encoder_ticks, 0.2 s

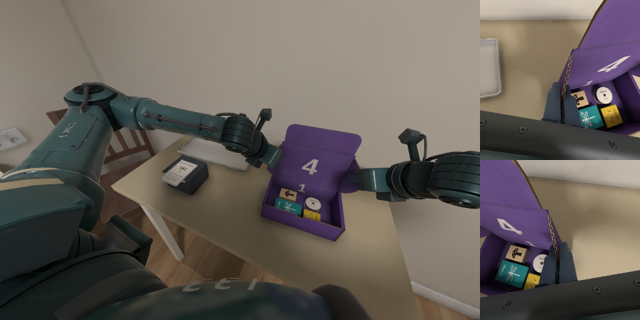R joints 116 41 -121 118 59 -40 64, 519 -86 154, 60 37 -71, 52 -85 0, 2. L joints 99 53 -101 128 51 -62 69, 491 134 154, 67 -23 -71, -31 -95 1, 2. Torso joints 330. Base. Camera 104 41 469, 68 37 -64, 48 -88 0
3362,2517,673,3385,2721,1596,2772,2,3177,2646,897,3499,2623,1347,2837,2,330,0,0,2048

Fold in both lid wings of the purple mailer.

3358,2511,679,3385,2711,1581,2794,0,3176,2636,900,3495,2627,1331,2850,0,330,0,0,2048
